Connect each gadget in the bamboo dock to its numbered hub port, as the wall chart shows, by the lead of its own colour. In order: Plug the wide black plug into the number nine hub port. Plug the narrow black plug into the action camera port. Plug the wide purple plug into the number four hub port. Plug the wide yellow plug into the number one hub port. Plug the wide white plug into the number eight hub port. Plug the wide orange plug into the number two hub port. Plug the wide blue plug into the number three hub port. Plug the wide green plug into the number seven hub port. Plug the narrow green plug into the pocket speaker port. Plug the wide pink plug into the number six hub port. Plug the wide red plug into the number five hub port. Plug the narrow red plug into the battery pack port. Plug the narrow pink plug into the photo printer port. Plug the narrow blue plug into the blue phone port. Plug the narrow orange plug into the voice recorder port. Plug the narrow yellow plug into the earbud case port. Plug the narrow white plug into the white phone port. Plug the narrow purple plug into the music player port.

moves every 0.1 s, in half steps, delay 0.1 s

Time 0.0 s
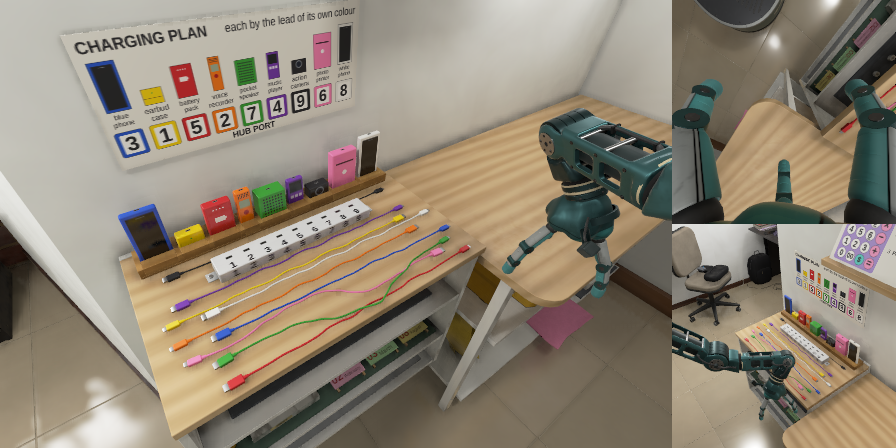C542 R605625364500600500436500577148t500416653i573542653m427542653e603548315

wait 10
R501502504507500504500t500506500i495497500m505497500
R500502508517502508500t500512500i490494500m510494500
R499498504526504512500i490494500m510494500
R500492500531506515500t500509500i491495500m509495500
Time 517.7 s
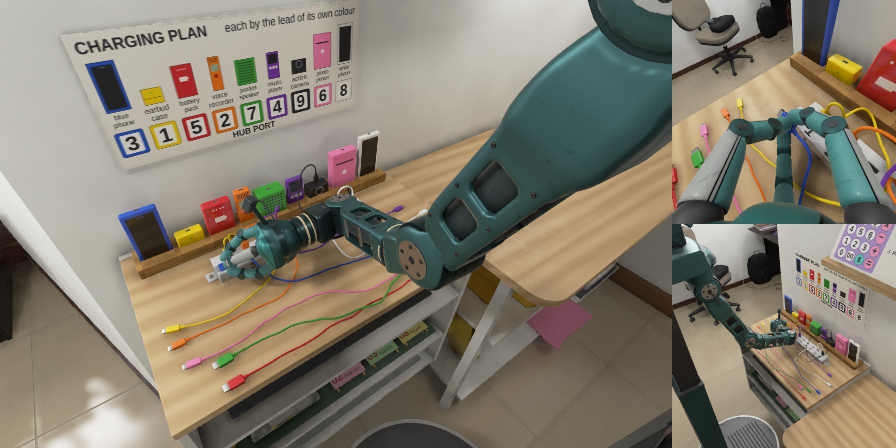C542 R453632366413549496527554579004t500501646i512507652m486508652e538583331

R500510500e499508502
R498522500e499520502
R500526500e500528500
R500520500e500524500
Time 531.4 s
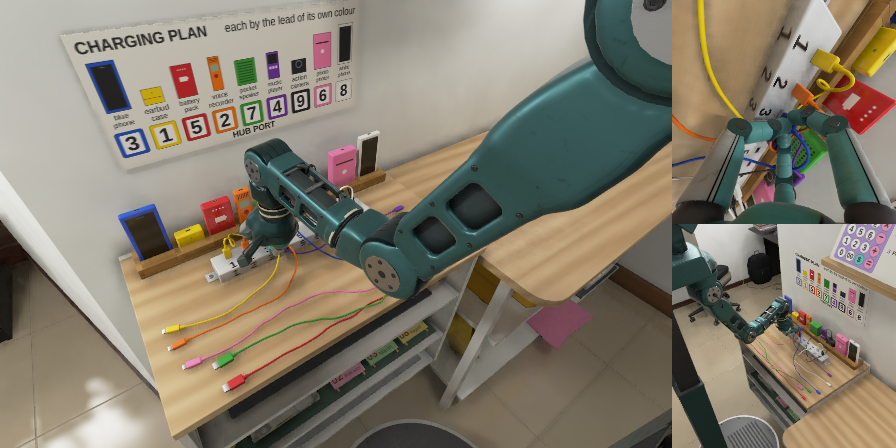C542 R466637389465581547456442568004t500502644i512507651m486508651e526585330

R500520498t500509494
R500518498
R501518498
R500518498497500497500
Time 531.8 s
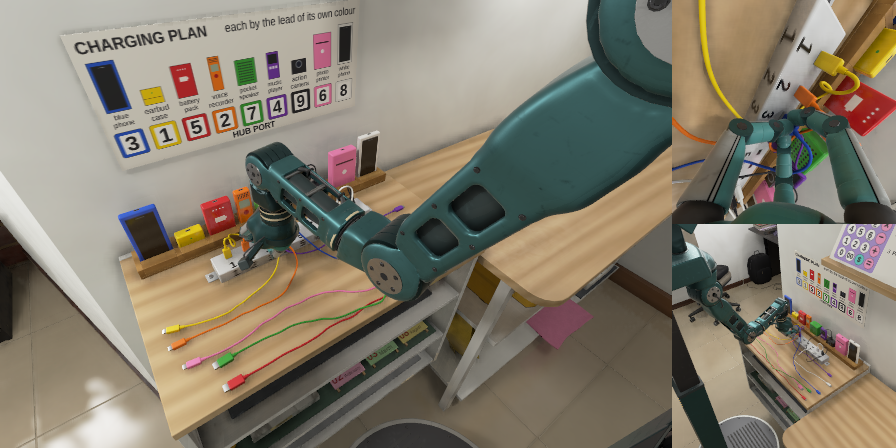C542 R466638388465581547456441568005t500504643i512507651m486508651e526586329

R500518500
hold
hold
hold
R502516500
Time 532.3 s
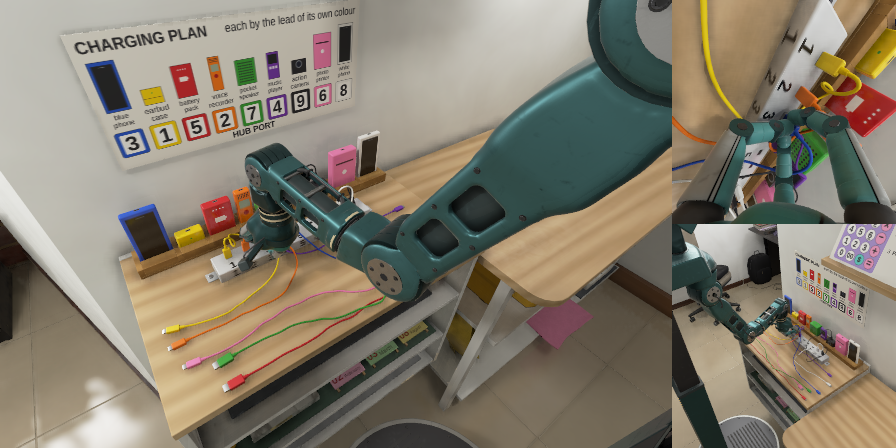C542 R466638388466581548456441568006t500504643i512507651m486508651e526586329

hold
R500518498
hold
hold
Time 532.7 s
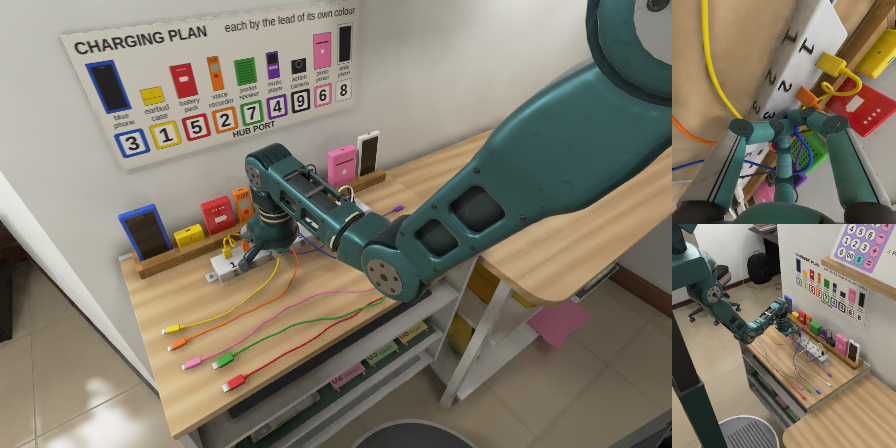C542 R466638388466581548456441568006t500504643i512507651m486508651e526586329

R498516499
hold
hold
hold
R496516501
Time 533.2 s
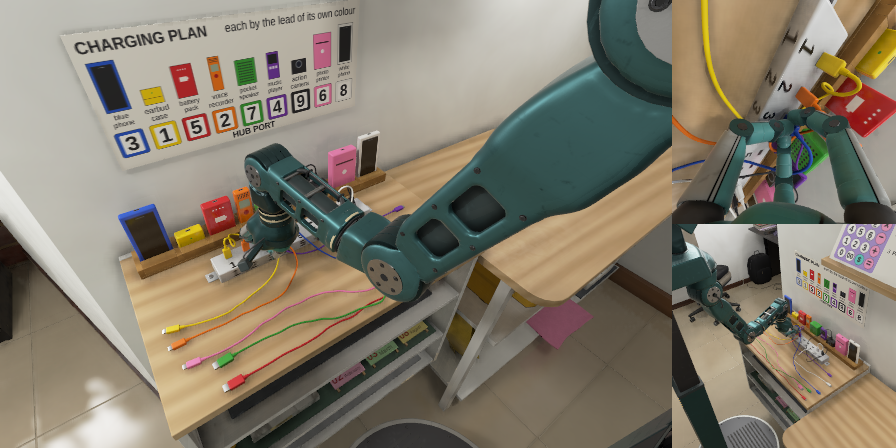C542 R466638388466581548456441568006t500504643i512507651m486508651e526586329

R497516503
R497516505
R499516504
R501518504
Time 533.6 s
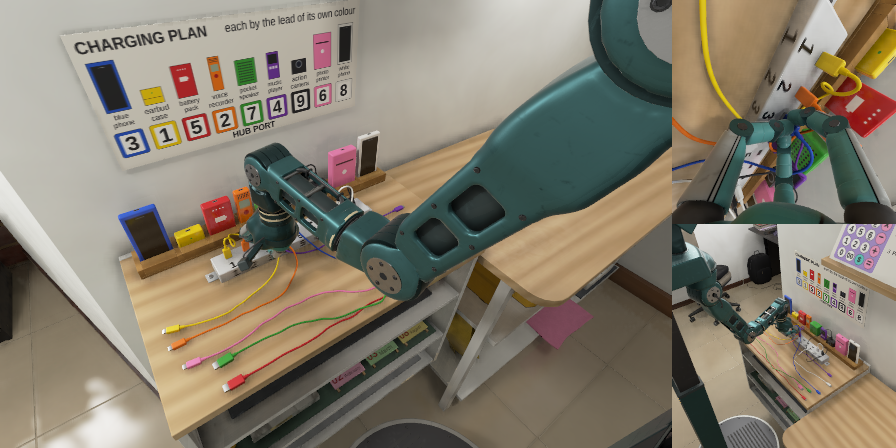C542 R466638388466581548455442568006t500504643i512507651m486508651e526585329

R502518501
hold
hold
R501518498
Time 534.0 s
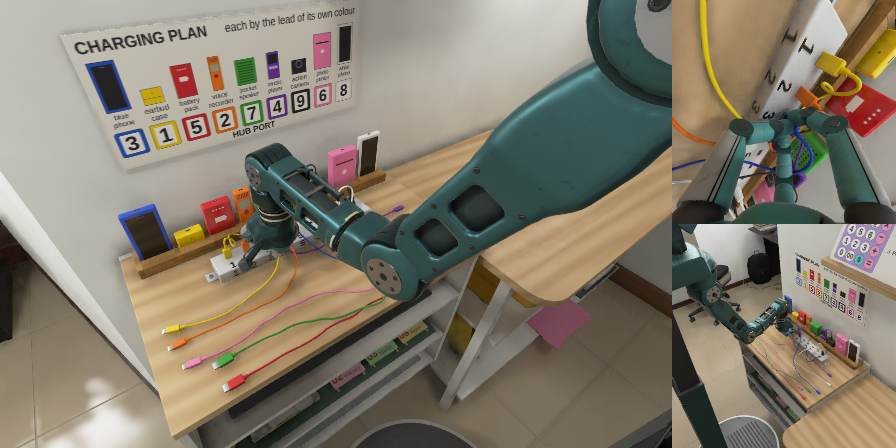C542 R466638388466581548455441568006t500504643i512507651m486508651e526586329

hold
R501520496
hold
R497520497
